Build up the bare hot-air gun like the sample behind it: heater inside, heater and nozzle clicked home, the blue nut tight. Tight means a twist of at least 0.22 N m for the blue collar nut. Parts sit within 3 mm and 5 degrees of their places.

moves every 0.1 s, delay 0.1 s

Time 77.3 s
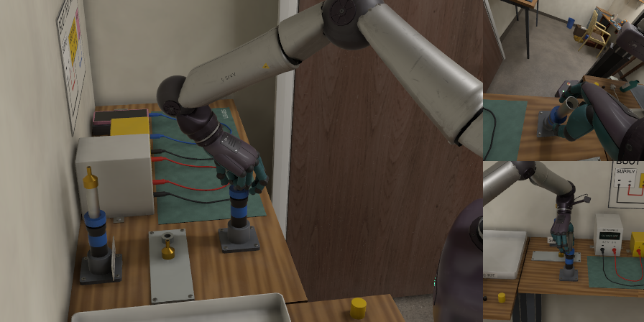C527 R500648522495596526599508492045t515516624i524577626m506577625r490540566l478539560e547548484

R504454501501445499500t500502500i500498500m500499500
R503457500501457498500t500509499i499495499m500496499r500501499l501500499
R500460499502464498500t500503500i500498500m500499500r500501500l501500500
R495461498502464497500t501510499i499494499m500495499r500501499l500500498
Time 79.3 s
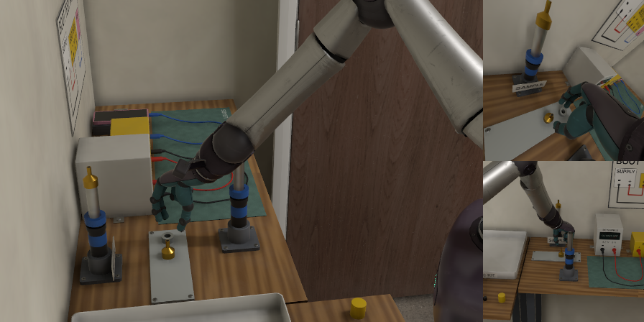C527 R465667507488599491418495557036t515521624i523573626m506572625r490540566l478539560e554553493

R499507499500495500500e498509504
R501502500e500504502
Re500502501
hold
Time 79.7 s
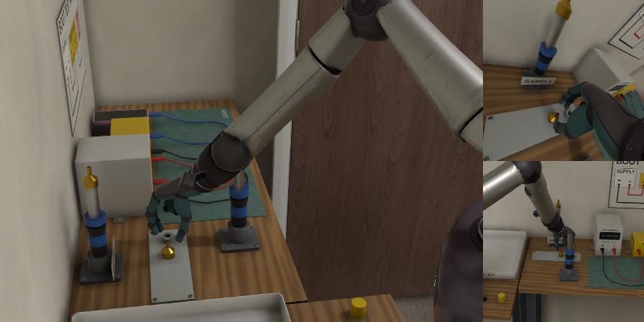C527 R464670507489599490414495550036t515521624i523573626m506572625r490540566l478539560e554555494

hold
R500508499
R499517499
R499524500
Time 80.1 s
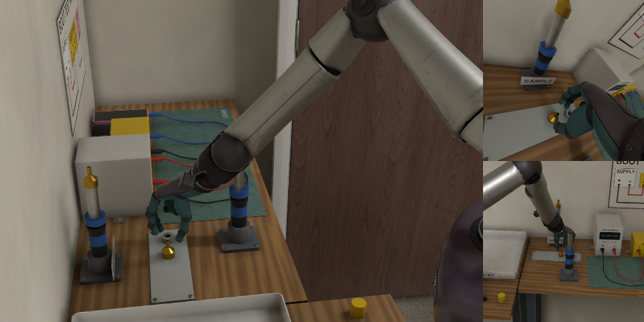C527 R464672507489599491414495550036t515521624i523573626m506572625r490540566l478539560e554558495

R499525500
R501521500
R501515499
R501509499
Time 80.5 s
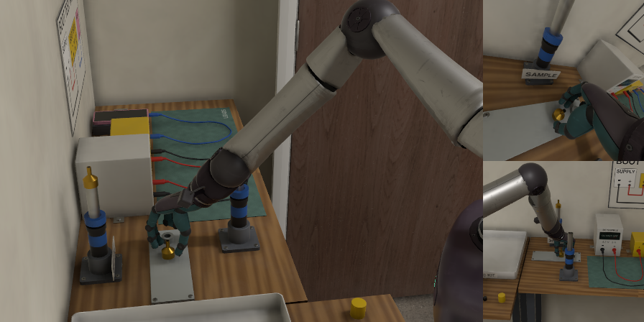C527 R464680507489599490414495550036t515521624i523573626m506572625r490540566l478539560e554566499

hold
hold
Rt500505500i500494500m500495500
hold
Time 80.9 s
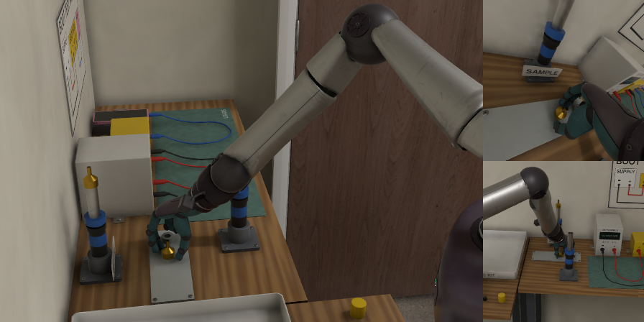C527 R464682507489599490414495550037t515521624i523573626m506572625r490540566l478539560e554566499

Ri500494500m500495500
Rt501506500i500494500m500495500
Ri500494500m500495500
Rt501506500i500494500m500495500
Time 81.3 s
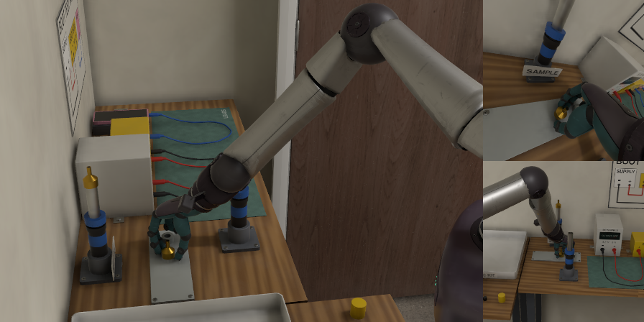C527 R464681507489599490414495550027t514523625i523565626m506566625r490540566l478539560e553566499

Rt500506500i500494500m500495500
Rt500502500i500494500m500495500
Rt501507499i500497499m500498499
Rt502516496i499494497m500495497r500500498l501500498
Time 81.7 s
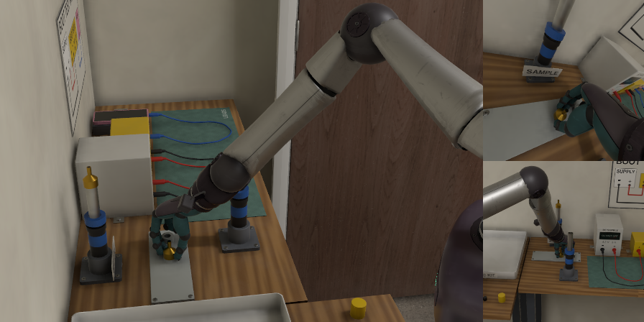C527 R464681507489599490414495550022t514524625i524560626m506561626r490540566l478539560e553566499

R501502500t503525493i498491496m500492496r500500497
Rt503527492i498490496m500491496l501500497
R501501500t503526492i498489496m499489496r500500497
R501496500t502525492i498488496m499489495r500500497l501500497
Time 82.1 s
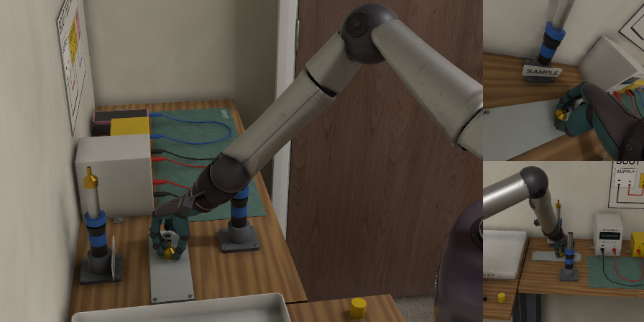C527 R464682507489599490414495550019t515526625i524559625m507561625r490540563l479539557e553566499

R501488500
R500476500r500500497l500500498
R501468499l500500498
R501475499
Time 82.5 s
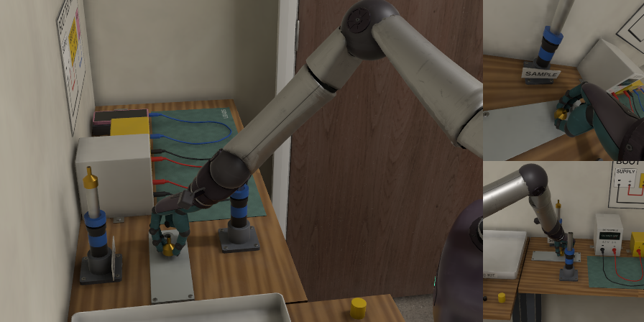C527 R464677507489599491414495550018t514527625i524559626m506562625r490540560l479539554e553560496

Rr500501497l500501498
hold
hold
R501499500
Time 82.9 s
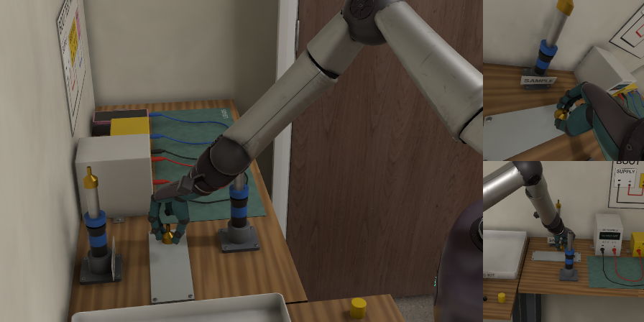C527 R464672507489599490414495550018t514527625i524559626m506562625r490541557l479540552e553557494

R502497500t503525492m500488495r500501499l500501499
R507488502501499501500
R513477505501499502500
R521463508502499503500t503526491i497487495r499501499l500501499
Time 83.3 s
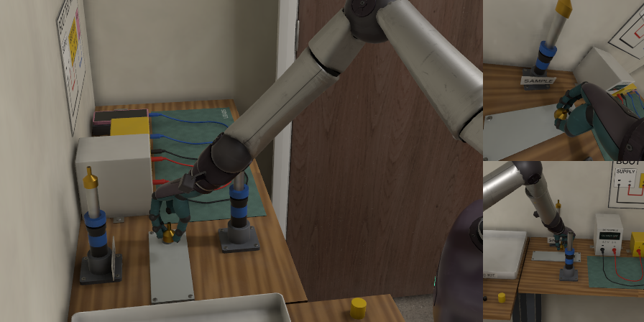C527 R465669508488599491413494550018t514527625i524559626m506562625r490542556l478541551e556554495

R526453509502499503500
R529447510503498504500
R530446511503498504500
R530446511503498504500
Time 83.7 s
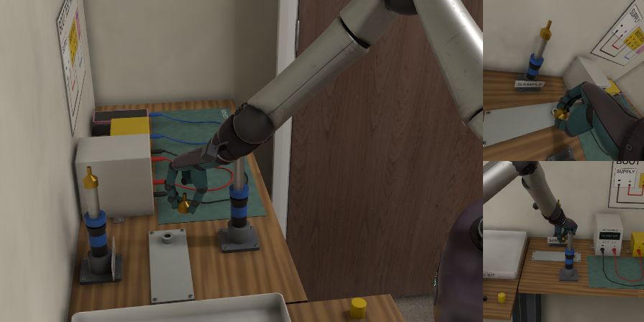C527 R475651512483598495413488548018t514527624i524559626m506562625r490542556l478542551e570541493

R530446511503498504500
R531447511503498504500
R533450511503498504500
R538459513503498504500
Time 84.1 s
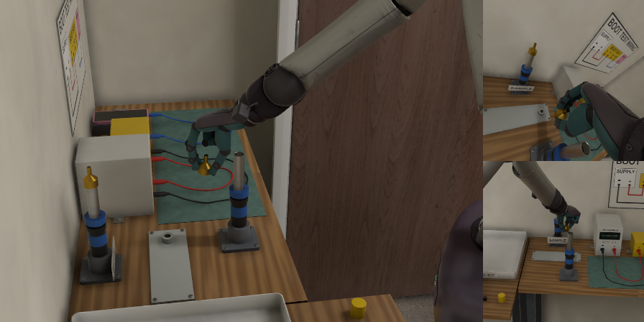C527 R485632516478598498413481545018t514527624i524559626m506562625r490542556l478542551e585529487

R541472515503498504500
R538491514502499504500
R530506511501499503500
R518509507
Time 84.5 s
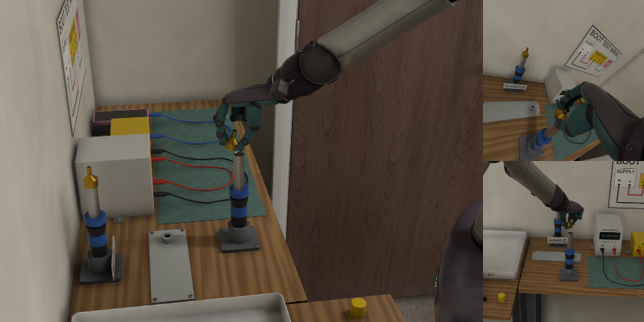C527 R498627521474597501413476543018t514527624i524559626m506562625r490542556l478542551e602529489

R508505503
hold
R501500499
hold
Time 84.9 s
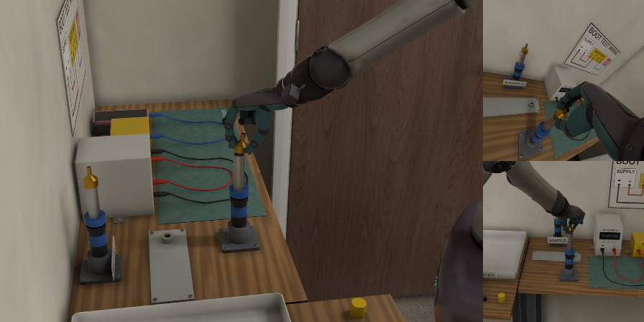C527 R500628522473596501413476543018t514527624i524559626m506562625r490542556l478542551e605531491

hold
R501503499502500500500t504527491i497486495m499486494r500501500
R501505498503500500500t504528490m499486493
R501506498
R501504499i498485494
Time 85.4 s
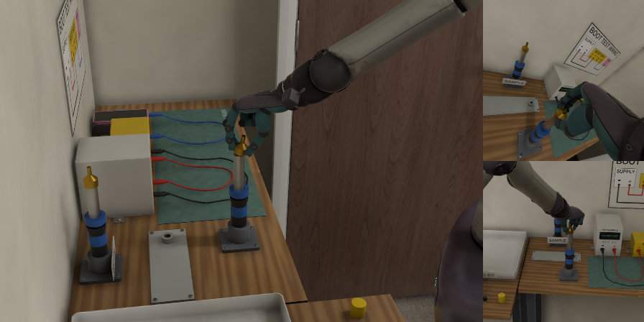C527 R500630522474596503413475542018t515527625i523560626m505561625r490543556l478542551e606533492

R500503499e503506505
Re502505504
R500501500
R499501500500500499500
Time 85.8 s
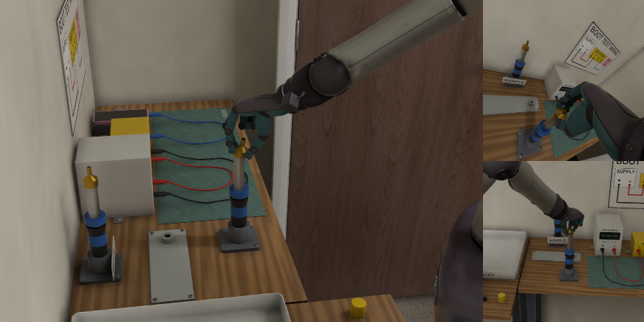C527 R500631522473596503413475542018t515527625i525559625m506561625r490543556l478542551e607534494

R498502500499500496500
R498501500497500493500
R497501501496500490500
R497499501495500489500
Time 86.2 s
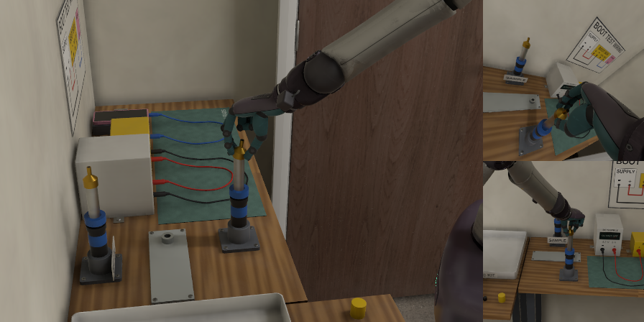C527 R499632522481598500411483542017t515527625i525559625m506561625r490543556l478542551e595527487

R498498501495500490500
R499497501496501492500
R500498501498501495500
hold
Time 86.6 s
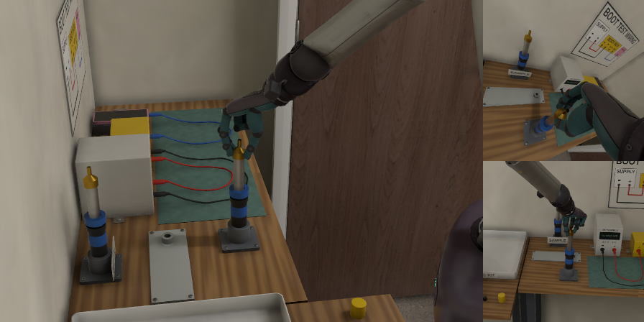C527 R499632522491599495410494544017t515527625i525559625m506561625r490543556l478542551e580522476

hold
hold
R501501499t504532487i496484493m500486493
R501503499t504535485i495482492m500484492
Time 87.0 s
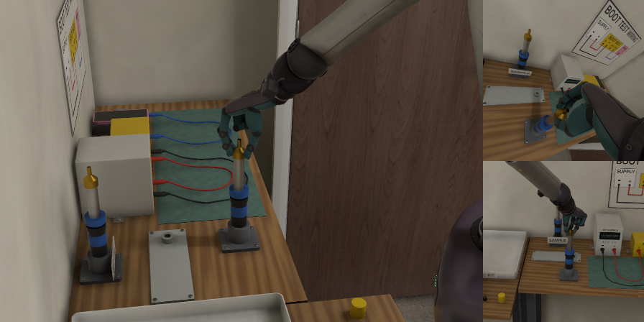C527 R499632522492600495410495544017t515527625i525559625m506561625r490543556l478542551e579521476

R501504499t504536485
R501504500
R502504500
R502504500
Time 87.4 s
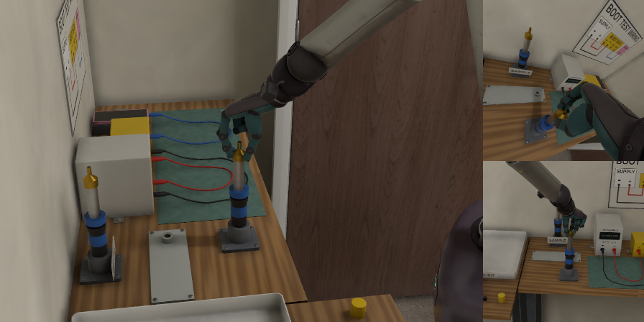C527 R499634522492600495410495544018t515527625i522559625m507561625r490543556l478542551e579522477

R502506500
R502508500
R502509500500500499500
R502510500
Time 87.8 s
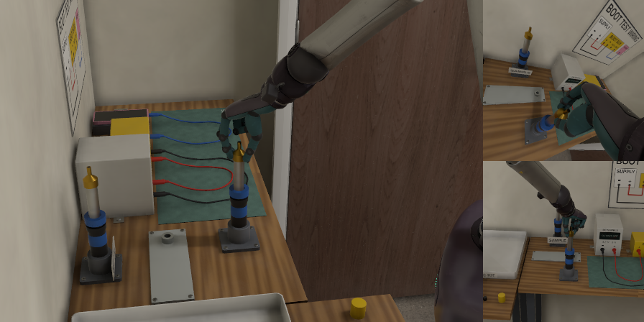C527 R499634522492600495410495544018t516527625i522559625m507561624r490543556l478542551e579523478

R502510500
hold
Rt501536485i499483493m498484493
hold
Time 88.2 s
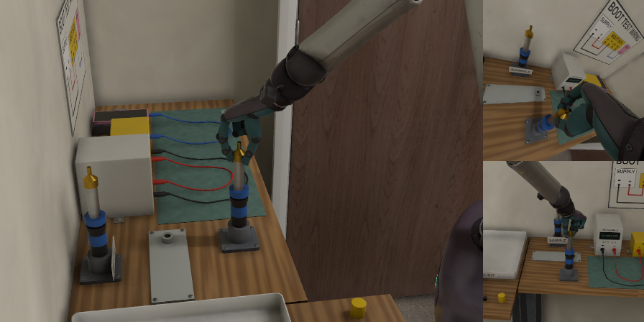C527 R499635522492600495410495544017t517527625i522558625m507561624r490543556l478542551e579523478

hold
R502502501t499532487i497487495m500484493
R502498502t499530489i496489496m500485494
R502495502t498528490i496490496
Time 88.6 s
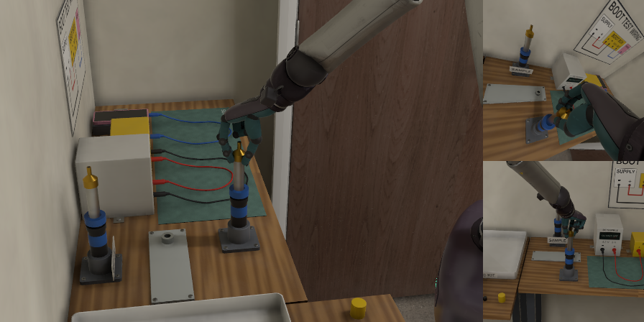C527 R499635522492600495410496544015t517528624i525556625m506562625r490543556l478542551e579523478

R502493501t498527490m500486493
Rt497526490
Rt497525491i498489496
Ri498490496m499486494
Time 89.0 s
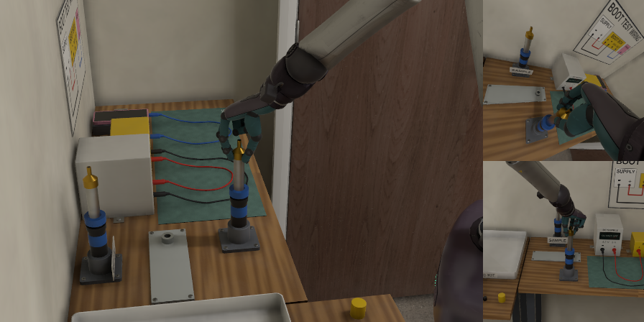C527 R499634521492600494410496544016t516529624i523557625m507563625r490543556l478542551e579522476

Rt498524492
hold
Rt498522492i498491496m500487494
R502500503t498520493i498492497m501488495
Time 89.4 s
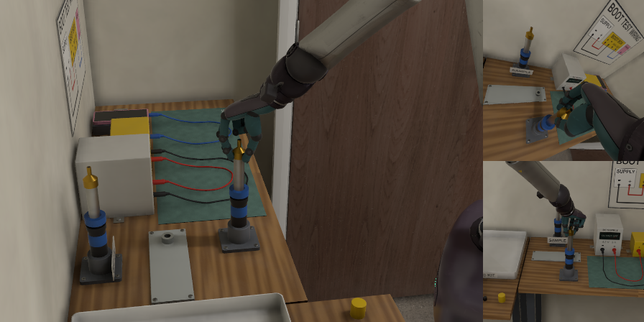C527 R499634521492600494410496544016t515529624i523557625m505563625r490543556l478542551e579522476

R502502503t498515496i499494498m500491497
R502502503t499505499i500498499m500497499
Rt500499500i500501500m499501500
Rt500497500i500503500m499503500
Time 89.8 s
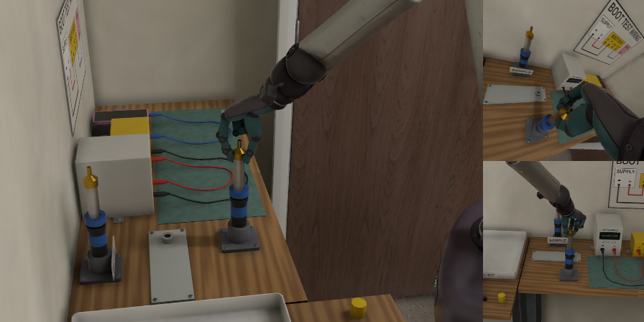C527 R499634521492600494410496544019t516527625i524558625m506563626r490543556l478542551e579523477

Rt500496500i500505500m499505500
Rt499494500i500512500m500508500r500498503l500498504
R502500500i500513500m501505500l500499503
Rt499499500i499509500r500498507l501498506
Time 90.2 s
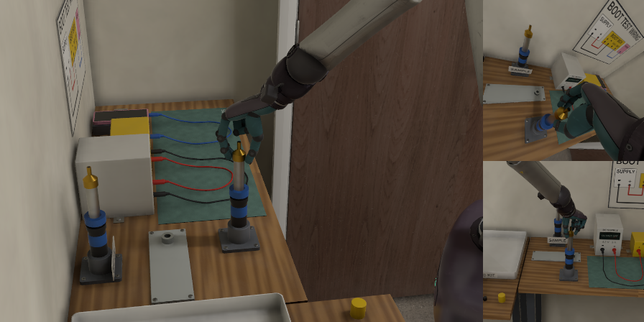C527 R499635522492600495410495544033t515521625i524569625m505571626r490542558l478541553e579523477

Rt500502500i500502500r500499504l501499502
R501497499502504499500i500498500l501498504
R502495499504507497500t500507500i500495500m500494500r500500504l501499504
R502495498504507497500i500495500
